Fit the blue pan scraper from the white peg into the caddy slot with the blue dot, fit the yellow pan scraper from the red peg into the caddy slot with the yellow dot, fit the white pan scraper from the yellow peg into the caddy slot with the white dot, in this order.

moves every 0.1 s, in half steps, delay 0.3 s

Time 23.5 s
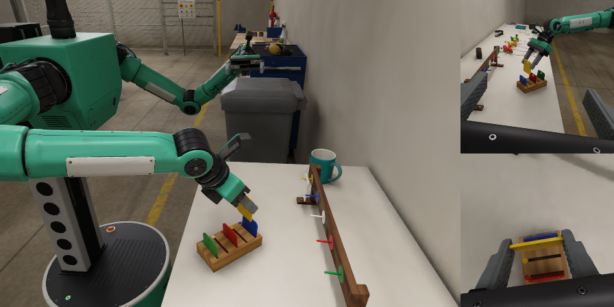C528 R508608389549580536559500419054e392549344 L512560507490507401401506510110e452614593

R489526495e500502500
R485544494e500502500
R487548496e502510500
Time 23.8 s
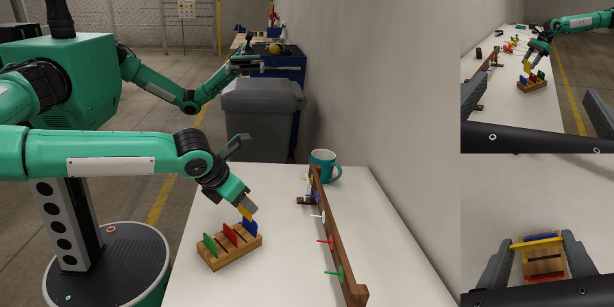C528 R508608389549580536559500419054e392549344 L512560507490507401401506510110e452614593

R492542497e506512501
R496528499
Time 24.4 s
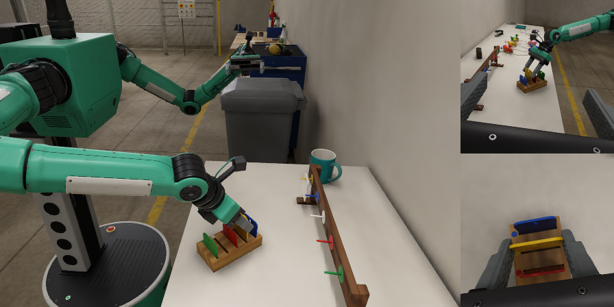C528 R506620388549579536559500419054e391551344 L512560507490507401401506510110e452614593

R498500502
R498504502
R498508502
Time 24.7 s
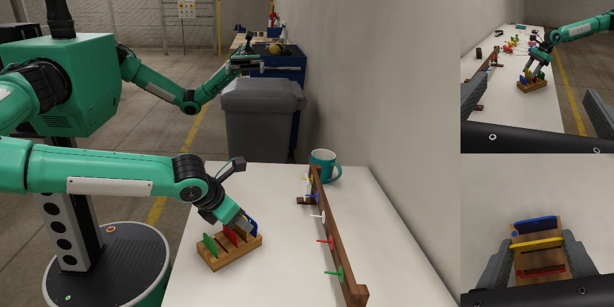C528 R506621388549579536559500419054e391552344 L512560507490507401401506510110e452614593

R498508502
R496508503
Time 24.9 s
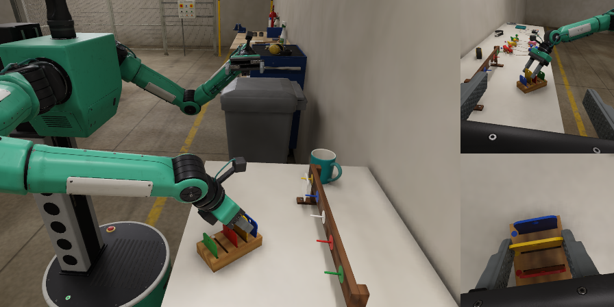C528 R506621388549579536559500419054e391552344 L512560507490507401401506510110e452614593

R496510503
R498510500
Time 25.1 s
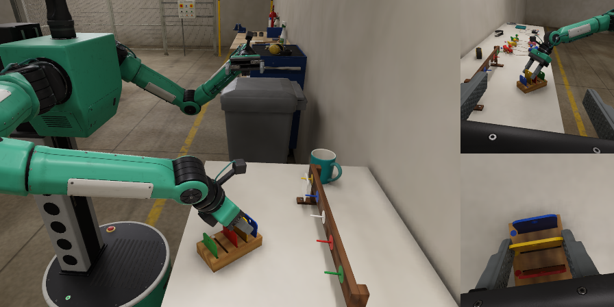C528 R506622388549580536559500419054e392552344 L512560507490507401401506510110e452614593

R498510500
R498508502
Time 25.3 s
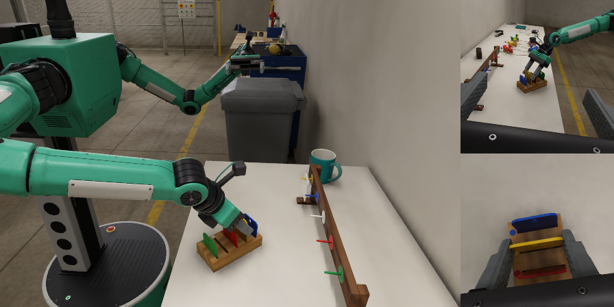C528 R506623388549579536559500419054e392552344 L512560507490507401401506510110e452614593

R499508504
R498508502
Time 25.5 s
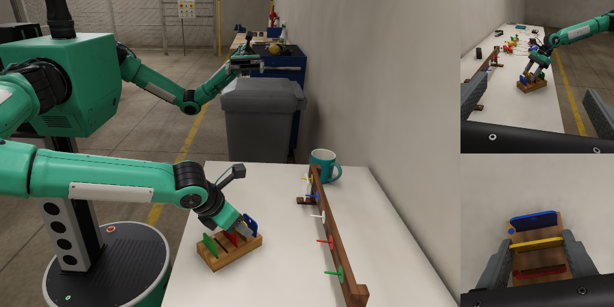C528 R506625388549579536558500419054e392553344 L512560507490507401401506510110e452614593

R498508502
R496510503
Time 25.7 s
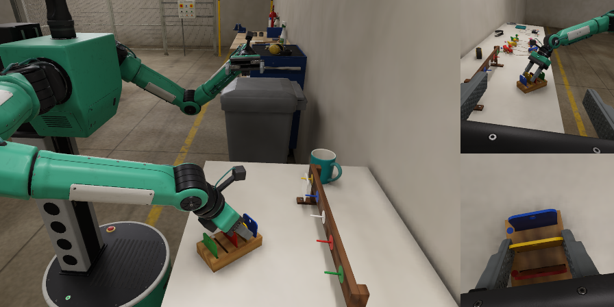C528 R506626388549579536559500419054e392553344 L512560507490507401401506510110e452614593

R496510503
R498496502
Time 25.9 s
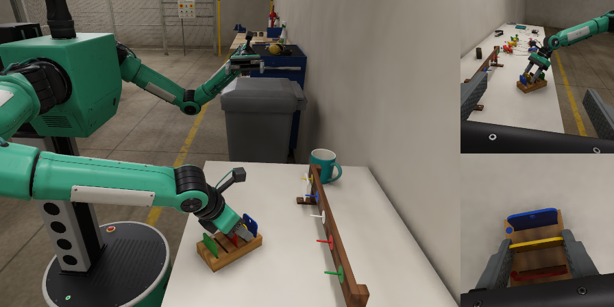C528 R506627388549579536558500419054e393553344 L512560507490507401401506510110e452614593

hold
hold
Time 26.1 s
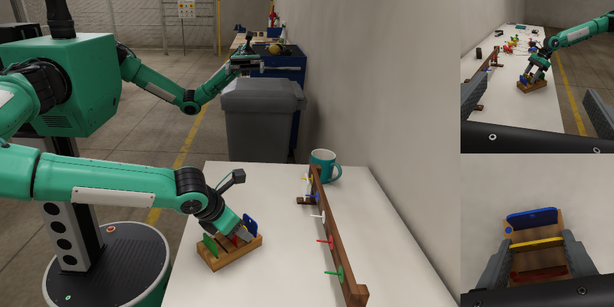C528 R506628388550579536558500419054e393553344 L512560507490507401401506510110e452614593

hold
hold
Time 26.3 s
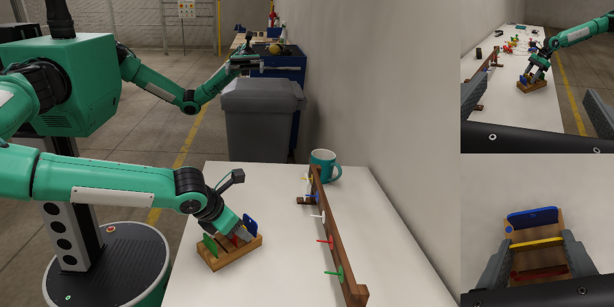C528 R506628388549579536558500419054e393554344 L512560507490507401401506510110e452614593

hold
R496498501500500500513
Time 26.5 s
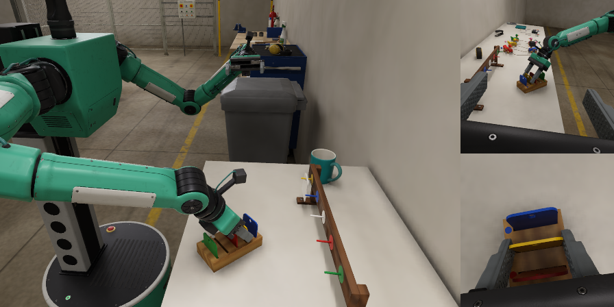C528 R506628388549579536559500419054e393554344 L512560507490507401401506510110e452614593

hold
hold
hold
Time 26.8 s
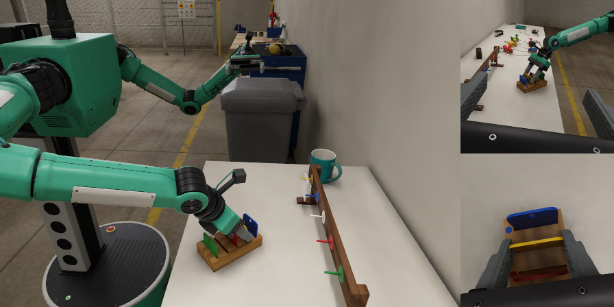C528 R506628388549579536559500419054e393554344 L512560507490507401401506510110e452614593

R498494502
R498478502
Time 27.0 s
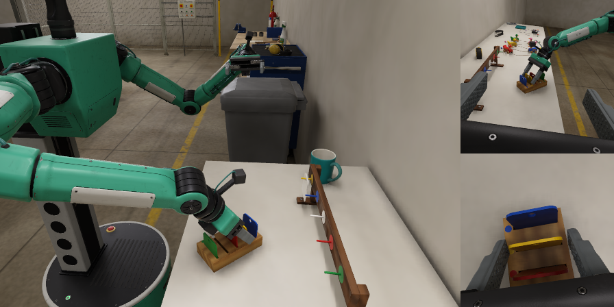C528 R506628388549580536559500419067e393554344 L512560507490507401401506510110e452614593

R498456502
R503438506500504500500
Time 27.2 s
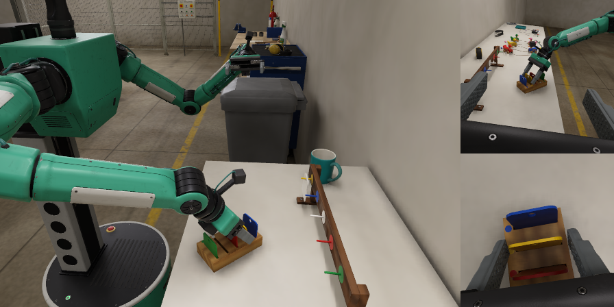C528 R506628388549579536559500419067e393554344 L512560507490507401401506510110e452614593

R510432513500508500500
R528444528498516500500
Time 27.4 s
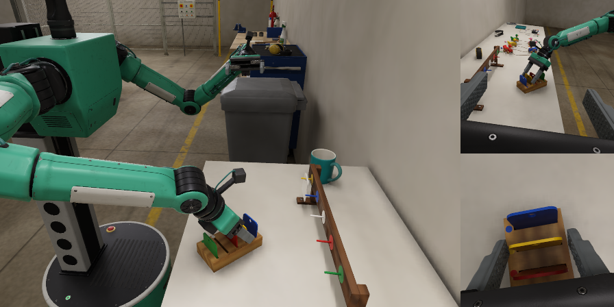C528 R506626388549580536559500419067e392553344 L512560507490507401401506510110e452614593

R547464546498522502500
R561482560500530502500e581466531
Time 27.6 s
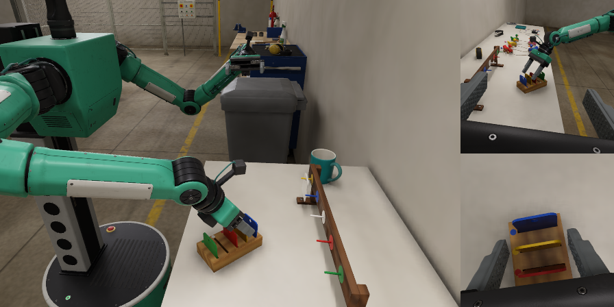C528 R506620388549579535558500418067e391552344 L512560507490507401401506510110e452614593

R567492563500536502500
R565494564498538502500
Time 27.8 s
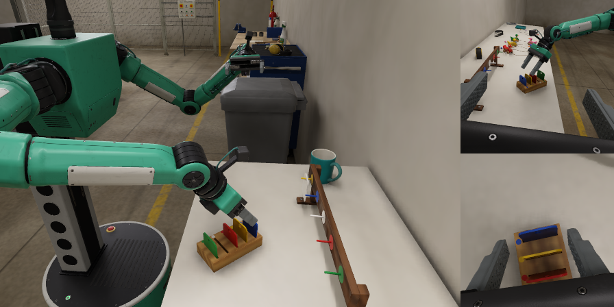C528 R508614390551580532553500415067e393550344 L512560507490507401401506510110e452614593

R563496562498538502500
R563494562498538502500
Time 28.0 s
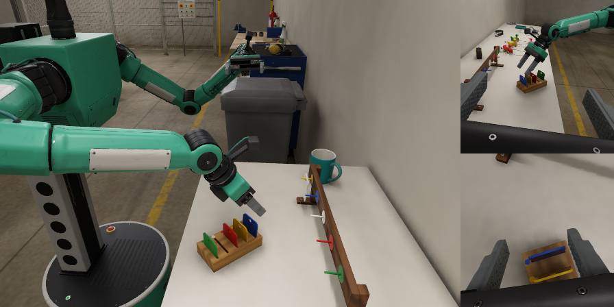C528 R515612396553580527544501410067e401547347 L512560507490507401401506510110e452614593

R563496562498538502500
R569500559500536502500
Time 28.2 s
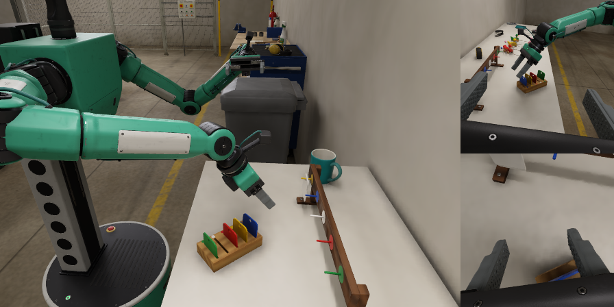C528 R522612403555581519531501405067e410543352 L512560507490507401401506510110e452614593

R572506553500532500500
R567512533500522500500e574506570
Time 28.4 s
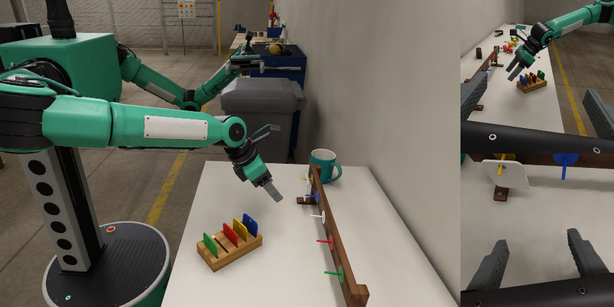C528 R529612409557582511518500402067e420541358 L512560507490507401401506510110e452614593

R556516512498514500500
R542514500
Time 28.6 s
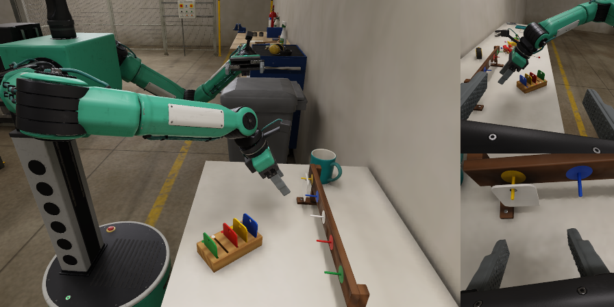C528 R536612415557582503505500400067e429540365 L512560507490507401401506510110e452614593

R526510498
R512504498
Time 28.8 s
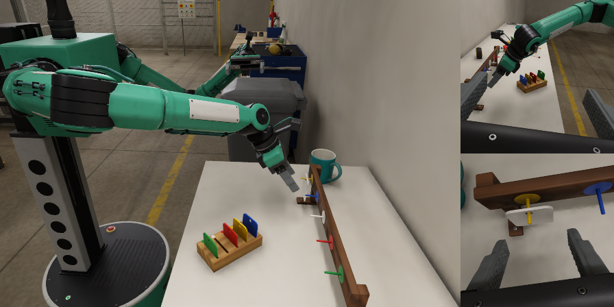C528 R544614420556583498496500400067e437540372 L512560507490507401401506510110e452614593

R502500500
hold
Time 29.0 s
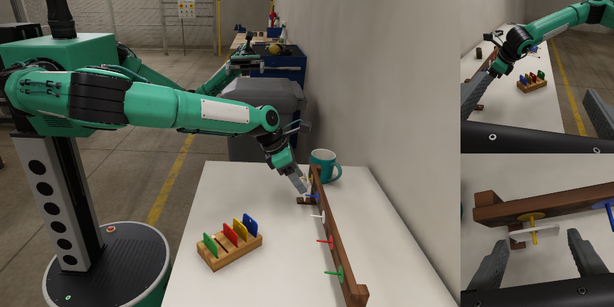C528 R549616420556583496493499400067e441542376 L512560507490507401401506510110e452614593

hold
hold
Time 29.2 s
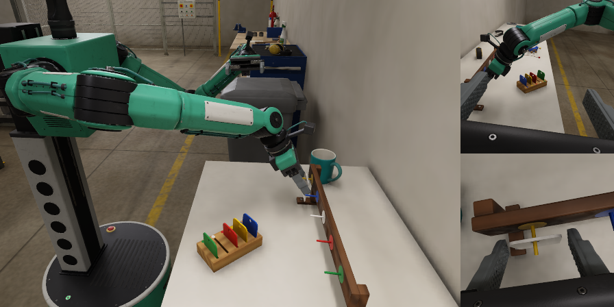C528 R551616420556583496493500400067e442542378 L512560507490507401401506510110e452614593

hold
R498498498
hold
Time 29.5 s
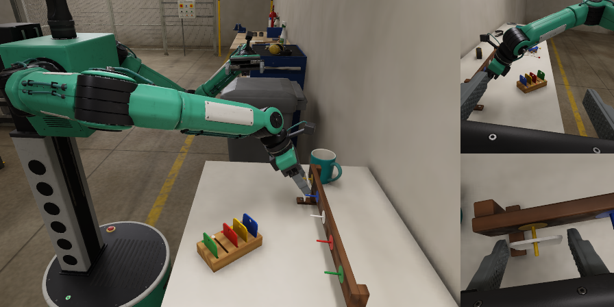C528 R551616420556582496493500400067e442542378 L512560507490507401401506510110e452614593

R498500498
hold
hold
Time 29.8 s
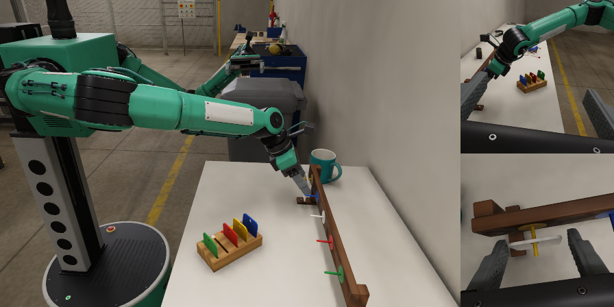C528 R551616419556582496493499400067e442543378 L512560507490507401401506510110e452614593

hold
R496496501500500500482
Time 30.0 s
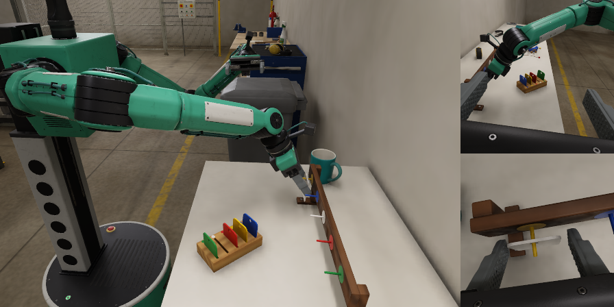C528 R551616419556582496493500400067e442543377 L512560507490507401401506510110e452614593

hold
hold
hold
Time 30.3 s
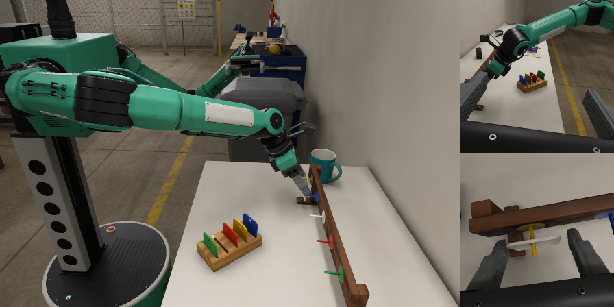C528 R551616419556582496493500400067e442543377 L512560507490507401401506510110e452614593

R494498501500500500493
R484494502500500500504
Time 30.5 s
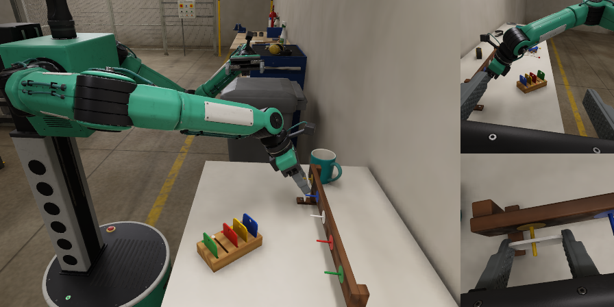C528 R551616419556582496493500400055e442543377 L512560507490507401401506510110e452614593

R470490504
R456484502500498500500
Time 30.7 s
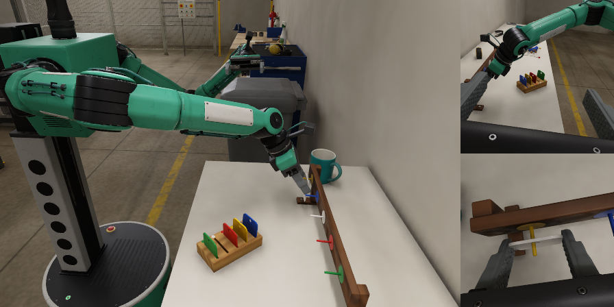C528 R551616419556583496493500400054e442543377 L512560507490507401401506510110e452614593

R443476498502492500500
R433468485502486498500e449482453
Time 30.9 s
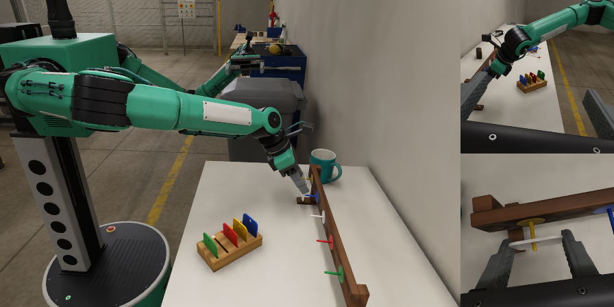C528 R549616419556583496493500400054e441542377 L512560507490507401401506510110e452614593

R427470470500478498500
R423474456500472498500
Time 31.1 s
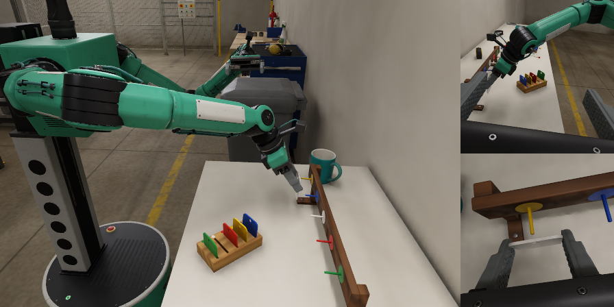C528 R544614420556582496494500400054e438541374 L512560507490507401401506510110e452614593

R424484446502468500500
R427492439502466500500
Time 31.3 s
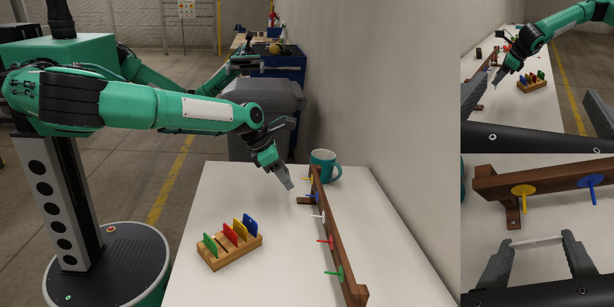C528 R537611417557582500501500400054e433539368 L512560507490507401401506510110e452614593

R431496437500466498500
R433498437500464498500
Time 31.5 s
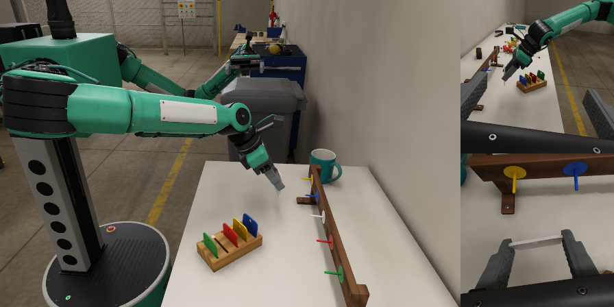C528 R529609412558582506511500401054e424538361 L512560507490507401401506510110e452614593

R431498439502466498500e418522463
R429498437502466498500
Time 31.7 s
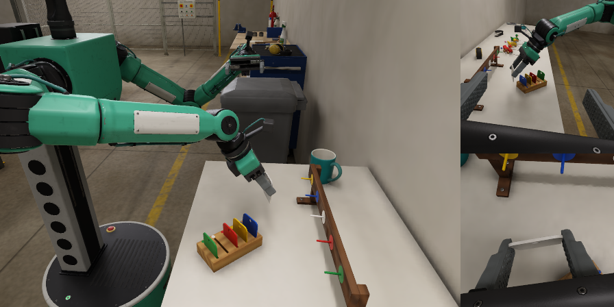C528 R522608405557581514524500403054e414540354 L512560507490507401401506510110e452614593

R431498437500468498500
R433500439500472498500
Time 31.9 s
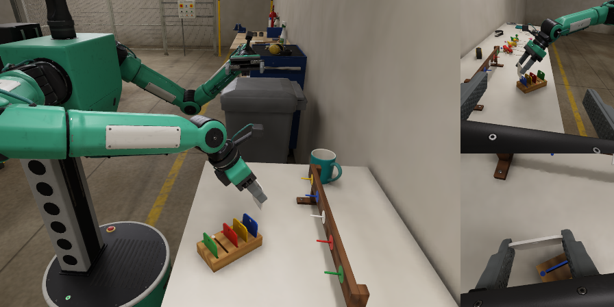C528 R515608398555581521536500407054e403543349 L512560507490507401401506510110e452614593

R443500449500480500500
R459498463500486500500
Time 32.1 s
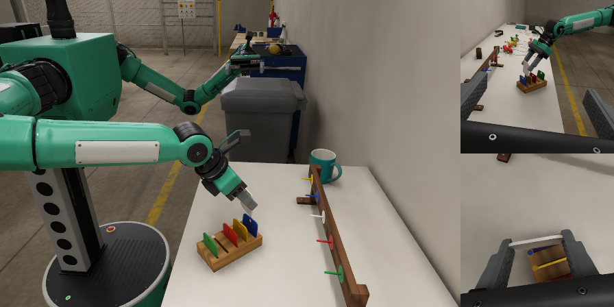C528 R507608392553580528547500412054e394546345 L512560507490507401401506510110e452614593

R477496479498492500500
R489498493
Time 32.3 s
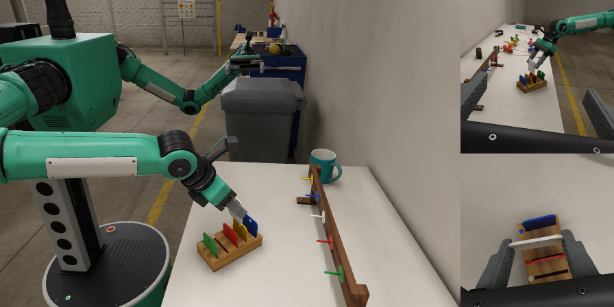C528 R501609385551580533555500416054e385549342 L512560507490507401401506510110e452614593

hold
R498498502500500500500
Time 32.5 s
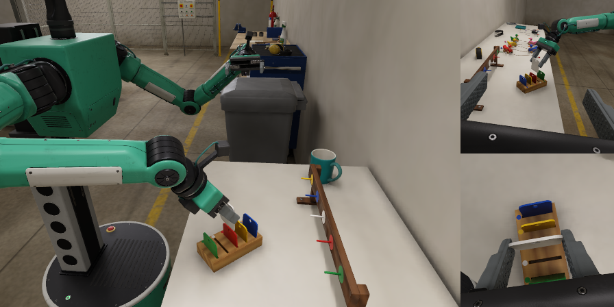C528 R497609381549580535559500419054e380551341 L512560507490507401401506510110e452614593

hold
hold
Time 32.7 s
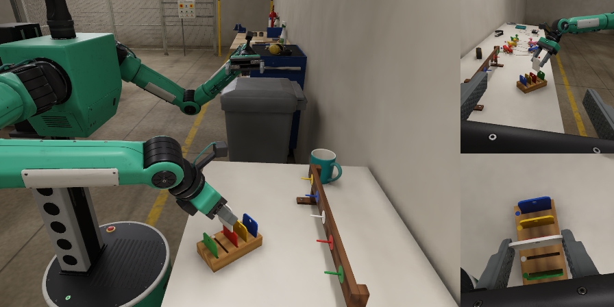C528 R496609381549580535559500419054e378551341 L512560507490507401401506510110e452614593

hold
hold
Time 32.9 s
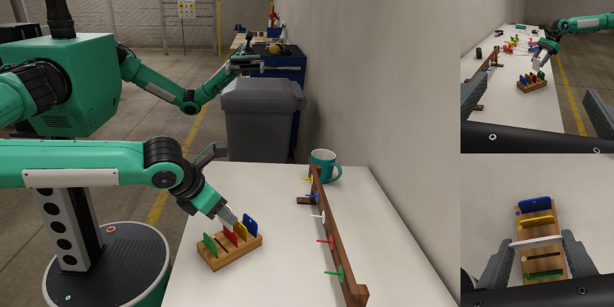C528 R496609381549580535559500419054e378551341 L512560507490507401401506510110e452614593

R499496504
hold
R499496504
hold
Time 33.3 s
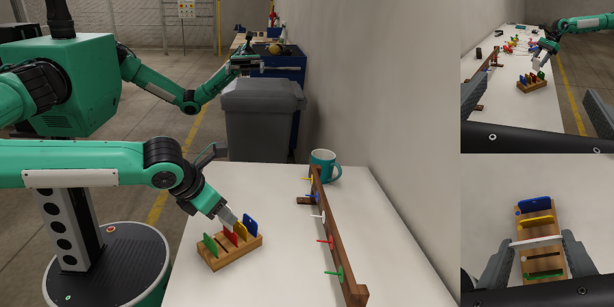C528 R496609381549580535559500419054e378551341 L512560507490507401401506510110e452614593

hold
R494510499
R489526495
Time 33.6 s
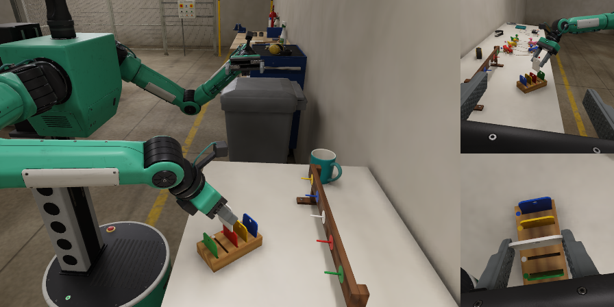C528 R496608381549580535559500419054e379551341 L512560507490507401401506510110e452614593

R485542494
R485548494
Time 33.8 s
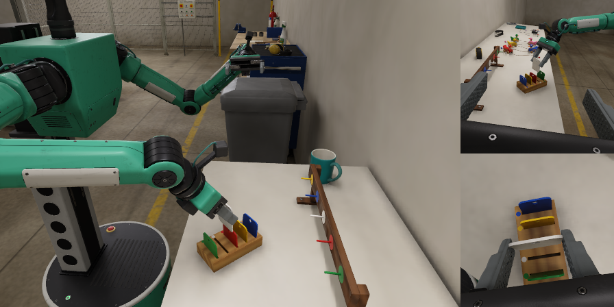C528 R496609381549580535559500419054e379551341 L512560507490507401401506510110e452614593

R492540497
R496526501
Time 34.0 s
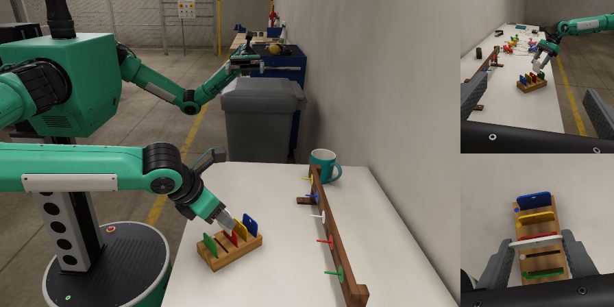C528 R495612380549580535559500419054e378552341 L512560507490507401401506510110e452614593

R496514503
hold
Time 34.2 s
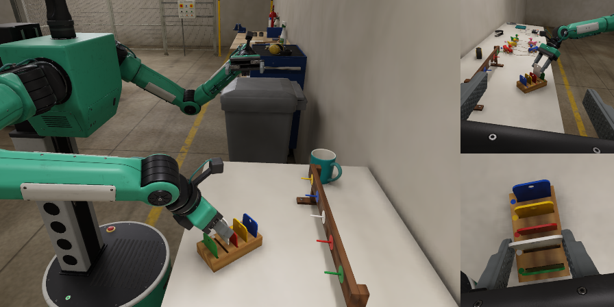C528 R494618380549580535559500419054e377553341 L512560507490507401401506510110e452614593

hold
hold
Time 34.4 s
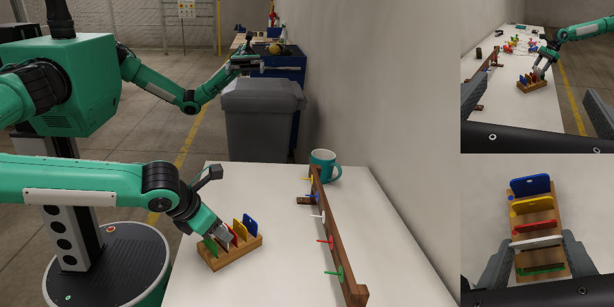C528 R494621380549580535559500419054e378553341 L512560507490507401401506510110e452614593

R498500502
R500504502
R498508502
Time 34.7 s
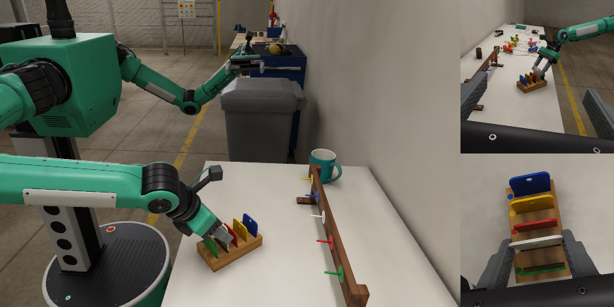C528 R494621380549580535559500419054e378554341 L512560507490507401401506510110e452614593

R498508500
R498510500
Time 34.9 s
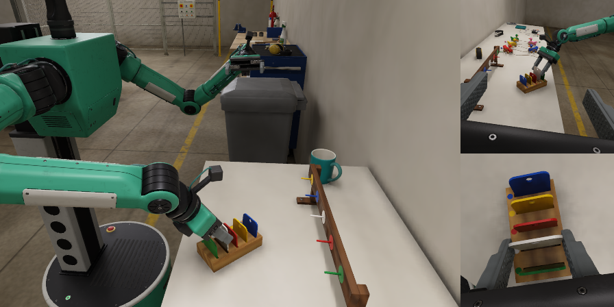C528 R494621380549580535559500419054e378554341 L512560507490507401401506510110e452614593

R498508502
R498508502
